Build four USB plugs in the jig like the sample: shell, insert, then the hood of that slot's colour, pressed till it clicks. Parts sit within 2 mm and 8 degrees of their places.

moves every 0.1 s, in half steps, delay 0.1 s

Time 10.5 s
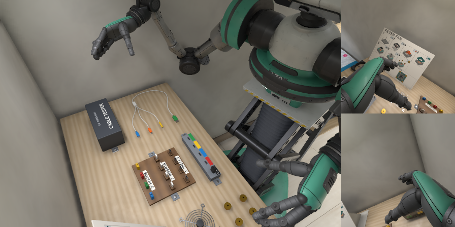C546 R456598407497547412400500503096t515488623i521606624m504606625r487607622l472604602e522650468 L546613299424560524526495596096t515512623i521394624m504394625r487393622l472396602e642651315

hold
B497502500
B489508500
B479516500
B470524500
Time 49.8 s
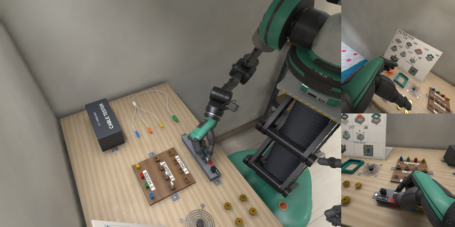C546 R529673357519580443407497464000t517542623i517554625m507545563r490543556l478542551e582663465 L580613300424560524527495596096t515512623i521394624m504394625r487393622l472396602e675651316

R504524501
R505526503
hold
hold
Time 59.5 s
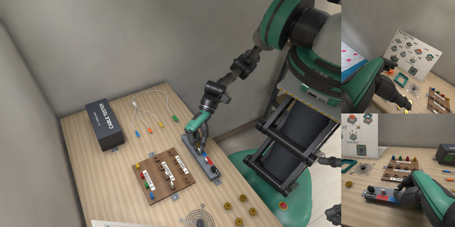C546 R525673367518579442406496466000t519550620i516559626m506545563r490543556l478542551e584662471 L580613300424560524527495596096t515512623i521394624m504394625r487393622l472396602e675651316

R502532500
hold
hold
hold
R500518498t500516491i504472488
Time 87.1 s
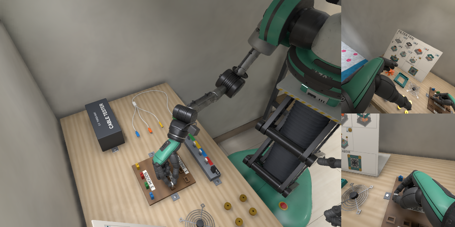C546 R498673336522581446407500462000t515539624i516554625m506544573r490540564l478539558e562657436 L579613299424560524527495596096t515512623i521394624m504394625r487393622l472396602e675651315

R500478502m500500497r500500497l501501498
R501468504i501492497m500500497r500500497l501500498
R504462511m500500497r500500497l500500498
R513470540m500500497r500500497l500500498
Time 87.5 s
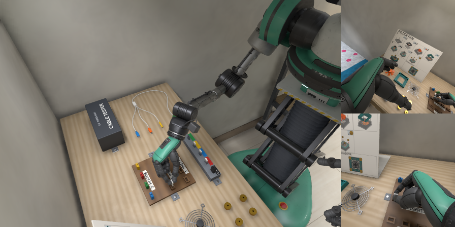C546 R498668337522581446407500462000t515539624i516554625m506544569r490540561l479540555e561656436 L579613299424560524527495596096t515512623i521394624m504394625r487393622l472396602e675651315

R523482571
R531494592498500498500m500500497r500501498l500501498
R534500600
R536502601m500500497r499501498l500501498
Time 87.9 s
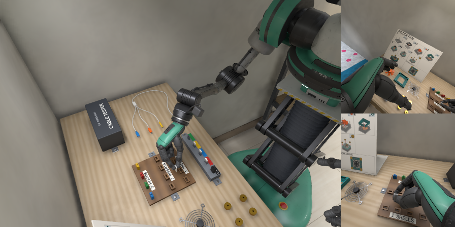C546 R503665352522581445407500463000t515539624i516554625m506544566r491540558l479540553e566660451 L579613299424560524527495596096t515512623i521394624m504394625r487393622l472396602e675651316

R536502601
R537504603
R534504600m500501499r500502499l500501499
R529502582
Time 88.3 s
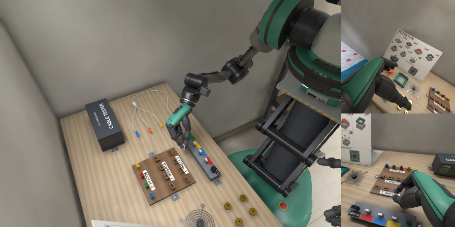C546 R511666373521581445407499463000t515539624i516554625m506544564r490541556l478541551e577660470 L579613299424560524527495596096t515512623i521394624m504394625r487393622l472396602e675651316

R521500561
R512500532
R504500511
hold
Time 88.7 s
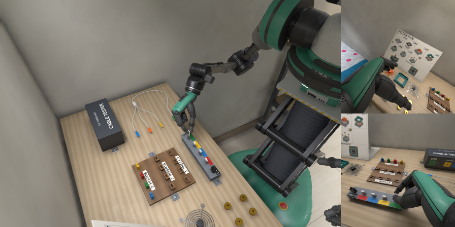C546 R515666383522581445407500462000t515539624i516554625m506545563r490542556l478542551e582659476 L579613300424560524527495596096t515512623i521394624m504394625r487393622l472396602e675651316

hold
R502504500500504502500
R504506501499506504500
R504506501499506504500
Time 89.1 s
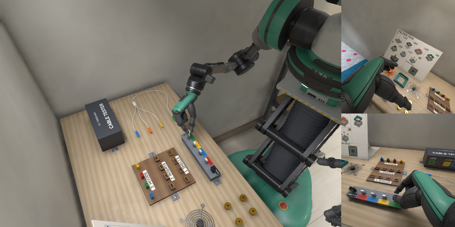C546 R515666384520581445407498464000t515539624i516554625m506545563r490542556l478542551e583659477 L579613299424560524527495596096t515512623i521394624m504394625r487393622l472396602e675651315

R502506500
R500506498
R498506500
hold
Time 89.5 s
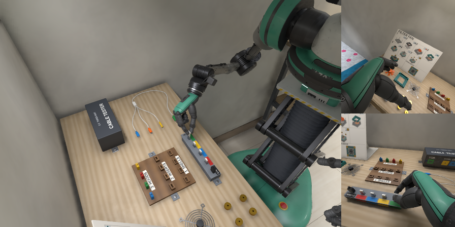C546 R515667383518581444406497466000t515539624i516554625m506545563r490542556l478542551e585660477 L579613299424560524527495596096t515512623i521394624m504394625r487393622l472396602e675651315

hold
hold
R500504500t502519493i503484493m500499501r500500501l501499502
R502506500t504532484i506471484m500499502r500500502
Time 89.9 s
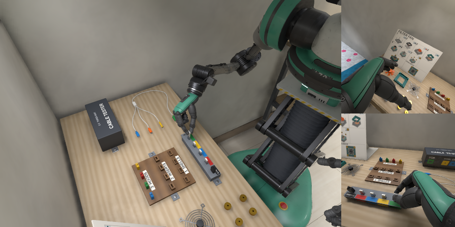C546 R515668384518581444406497466000t516539624i516554625m506545563r490542556l478542551e585660477 L579613299424560524527495596096t515512623i521394624m504394625r487393622l472396602e675651315

R502508500t507540476i509462475m500500501r500500501
R502510502t506539476i509462474m500500499l500500499
R502510502t506539476r500501499
R502510502l500501499
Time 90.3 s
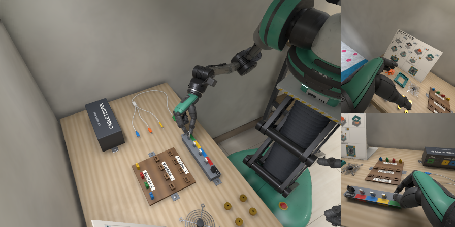C546 R515668384518581444406497466000t516542623i516554625m506545563r490543557l478541551e585660477 L579613299424560524527495596096t515512623i521394624m504394625r487393622l472396602e675651316

R502512500t506538477
R502514500
R502514502
R504514501
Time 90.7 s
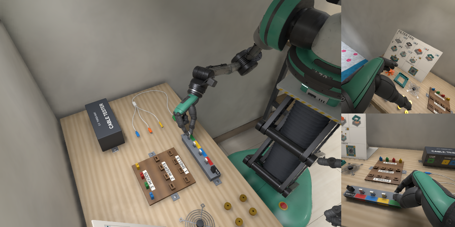C546 R515669384517581444406496466000t516542623i516554625m506545563r490543557l478542551e586660477 L579613299424560524527495596096t515512623i521394624m504394625r487393622l472396602e675651316

R504516501
R502518502
R502516502
hold
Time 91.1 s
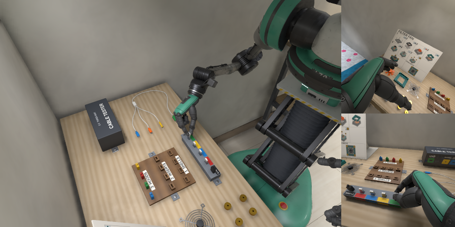C546 R516670384517581444406496466000t516542623i517554625m506545563r490543557l478542551e587660477 L580613299424560524527495596096t515512623i521394624m504394625r487393622l472396602e675651316

hold
R502516500t506539476i509460472r499500499
R502518500t506539475i510459471
R502520500
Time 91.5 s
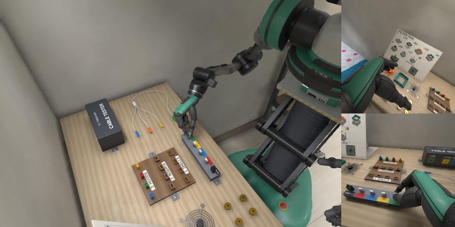C546 R516670384517581444406496466000t516542623i517554625m506545563r490543556l478542551e587660477 L580613299424560524527495596096t515512623i521394624m504394625r487393622l472396602e675651316

R502520502
R502520502
R502520502t505537476i510457469
R504520501
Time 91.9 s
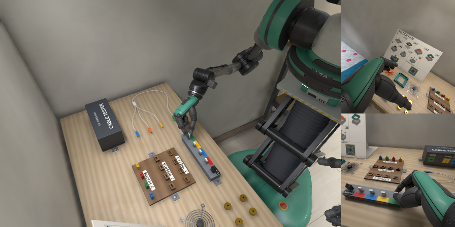C546 R516671384517581444406496466000t517544622i516556626m506545563r489543556l478542551e587660477 L580613299424560524527495596096t515512623i521394624m504394625r487393622l472396602e675651316

R504520501
R502520500t504535478i510455468
R502522500
R504522501t503533480
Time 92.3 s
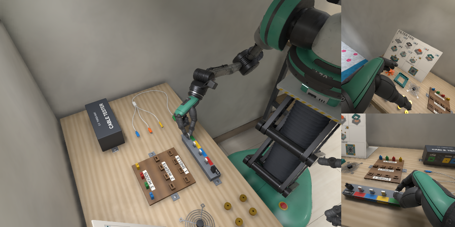C546 R516672384517581443406496466000t518546621i516558626m506545563r489543556l478542551e588660477 L580613300424560524527495596096t515512623i521394624m504394625r487393622l472396602e675651316

R504522501t502531481i511453466
R502514500
R504516499
R504518499
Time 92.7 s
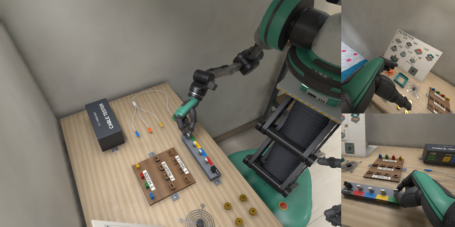C546 R516673384517581444406496466000t517548621i516558626m506545563r489543556l478542551e588660478 L580613300424560524527495596096t515512623i521394624m504394625r487393622l472396602e675651315

R504518499
R504520499
R504522499t503529483
Rt505533478i510455471
hold
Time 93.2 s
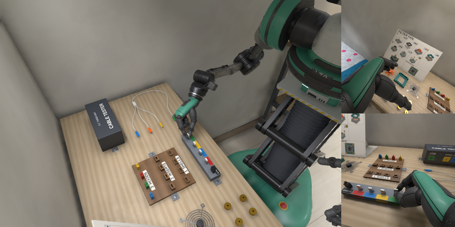C546 R516673384516581443406495466000t517548621i516558625m506545563r489543556l478542551e589660478 L580613300424560524527495596096t515512623i521394624m504394625r487393622l472396602e675651316

hold
R506514499t502517491i505474489
R506508499t500499500i500499500
R506506499t500499500i500500499
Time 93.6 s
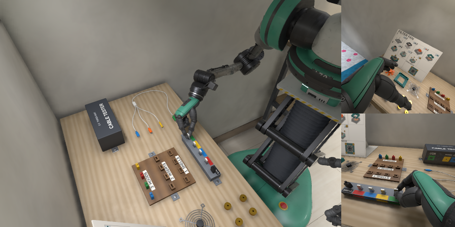C546 R516673384517581444406496466000t517548621i516559626m506545563r489543556l478542551e589660478 L580613300424560524526495596096t515512623i521394624m504394625r487393622l472396602e675651316

Rt500498500i500501499
Rt500498500
R502502498502500500500t500497500i500501500
R503500493509498503500t499486502i500506500m500500503r500498503l501498502
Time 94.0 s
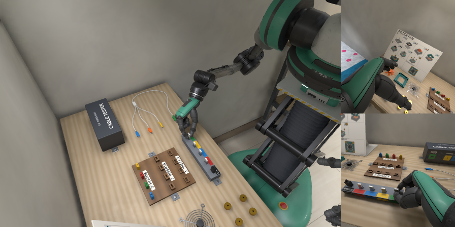C546 R517674384518581445406497466000t517545621i515562626m506545563r489543556l478542551e589660478 L579613299424560524527495596096t515512623i521394624m504394625r487393622l472396602e675651315

R506498487518494507500t498476502i500514499m500500505r501497504l500499503
R507498484524492510500t499475502i500517499m500499504r500498506l501498506
R509498484526492510500t499478502i500517500m500499506r500500504l500500504
R509498484526492510500t500485501i500512500m500500506r500500503l500500502
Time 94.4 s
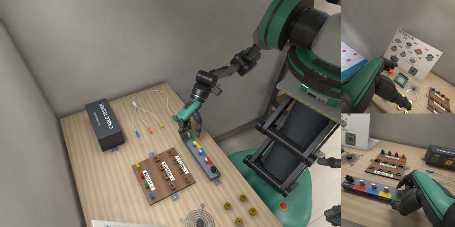C546 R518674382515590459408498461029t515517624i515580625m506543569r490540562l478540556e583660475 L579613299424560524526495596096t515512623i521394624m504394625r487393622l472396602e675651315

R508498486528492509500i500505500m500500505r500500502l500500502
R506498491530492511500t500496500r500500502
R507500495528492511500m500500501r500500502
R506500497518494507500r500500502l500500501
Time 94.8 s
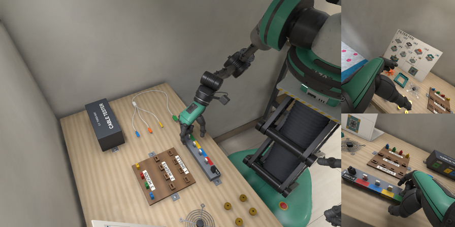C546 R520674380510597479410499456041t515509624i515585625m506544574r490540565l478540558e575659472 L579613299424560524526495596096t515512623i521394624m504394625r487393622l472396602e675651315

hold
R500500500
Rl501499501
Rt500499500
R502502500t500494500i500506500
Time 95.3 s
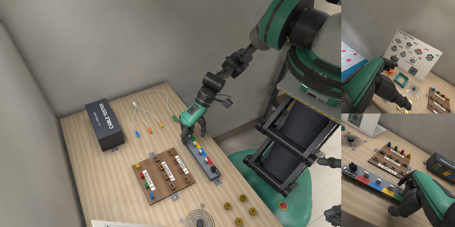C546 R520675380509598482411500454041t515508625i515585625m506544574r490540566l479539560e574659471 L579613299424560524527495596096t515512623i521394624m504394625r487393622l472396602e675651315

R504504501t500490500i500510500
R505506503
R505508503
R502514502m500500501
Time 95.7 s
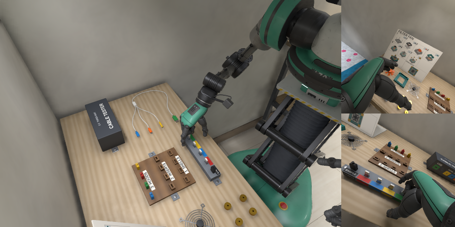C546 R520675381509598481411499454056t515499625i515595625m506544573r490540566l479539560e575659472 L579613299424560524527495596096t515512623i521394624m504394625r487393622l472396602e675651315

R502518502
R502522502
R502526502m500500503
R502528502
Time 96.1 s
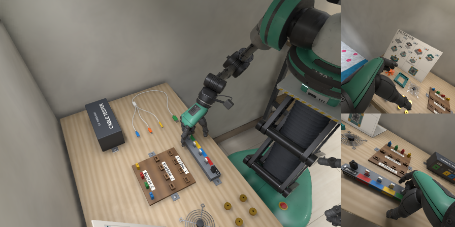C546 R520676381508598481411498454056t515499625i515595625m506543572r490540566l479539560e575659472 L580613300424560524527495596096t515512623i521394624m504394625r487393622l472396602e675651316

R502530502m500500504
R502530502
R505534503m500500505
R505536503
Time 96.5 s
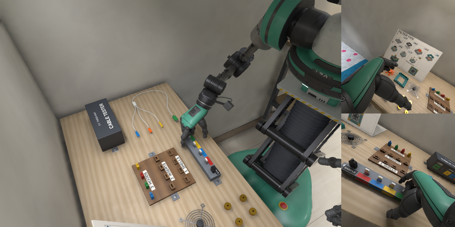C546 R520677381507598481411497454056t515499625i515595625m506543571r490540566l479539560e576659473 L580613300424560524527495596096t515512623i521394624m504394625r487393622l472396602e675651316

hold
Rm500501507
R505536503
Ri500499500
R502524502t500505500i500493500m500501504
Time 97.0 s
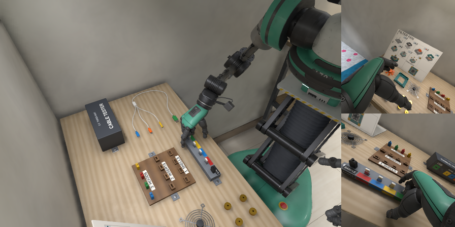C546 R520678380506598481411496454056t515499625i515595625m507543571r490540566l479539560e576659473 L580613300424560524527495596096t515512623i521394624m504394625r487393622l472396602e675651316

R500504500t500511500i500488500
R493478497t500511500i500487500m500500503
R487446494t500511500
R469432483495500497500t500510500i500502500
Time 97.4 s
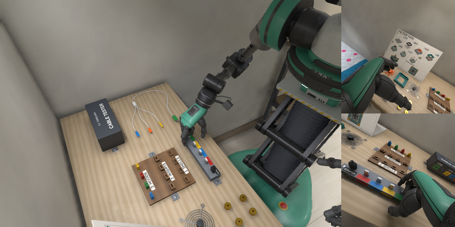C546 R519673380509598482411500455037t515510625i515581625m506543575r490540566l479539560e573659470 L579614299424560524527495596096t515512623i521394624m504394625r487393622l472396602e675651315

R444444471493502495500t500510500
R422468461489504494500t500509500
R409488457484504493500t500509500
R402500455482506493500i500499500
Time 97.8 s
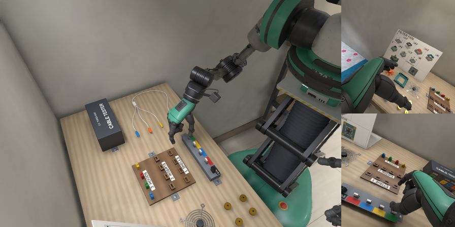C546 R507665374512596476410500456029t515521625i515587625m506543575r490540566l479539560e565657462 L579613299424560524526495596096t515512623i521394624m504394625r487393622l472396602e675651315

R402504455481506493500t500502499i500493500m500500499r500500499l500500499
R402504453481506493500t500501500i500497500r500499500l501500500
R402504455482506493500t500503500i500493500r500500501l500500501
R404508454482506493500t500502500i500490500r500500501l500500501
